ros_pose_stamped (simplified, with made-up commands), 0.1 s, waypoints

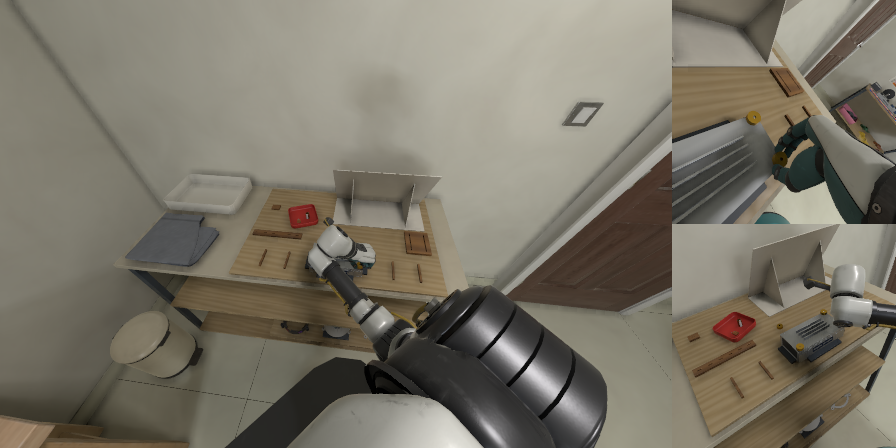R 360 -412 81, 1 0 -100, -31 -95 0, 15, tips 15 31 124, 24 61 126, 6 61 125, -10 43 56, -22 42 51. Base. Head -39 45. Camera 55 -55 760, 54 -44 -71, -63 -78 0
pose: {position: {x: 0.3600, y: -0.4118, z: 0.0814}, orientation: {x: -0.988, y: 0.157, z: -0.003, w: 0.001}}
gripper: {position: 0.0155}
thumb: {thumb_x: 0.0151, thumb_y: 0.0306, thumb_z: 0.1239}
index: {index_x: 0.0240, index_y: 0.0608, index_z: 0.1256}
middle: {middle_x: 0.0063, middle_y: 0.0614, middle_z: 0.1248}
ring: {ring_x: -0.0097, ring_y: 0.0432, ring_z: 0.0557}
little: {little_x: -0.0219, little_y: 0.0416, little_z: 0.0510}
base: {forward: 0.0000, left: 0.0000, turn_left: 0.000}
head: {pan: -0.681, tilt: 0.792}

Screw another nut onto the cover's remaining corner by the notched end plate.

pose: {position: {x: 0.3597, y: -0.4117, z: 0.0813}, orientation: {x: -0.989, y: 0.151, z: 0.000, w: 0.002}}
gripper: {position: 0.0007}
thumb: {thumb_x: 0.0177, thumb_y: 0.0497, thumb_z: 0.1179}
index: {index_x: 0.0223, index_y: 0.0507, index_z: 0.1221}
middle: {middle_x: 0.0060, middle_y: 0.0530, middle_z: 0.1215}
ring: {ring_x: -0.0098, ring_y: 0.0435, ring_z: 0.0556}
little: {little_x: -0.0212, little_y: 0.0406, little_z: 0.0518}
head: {pan: -0.675, tilt: 0.791}
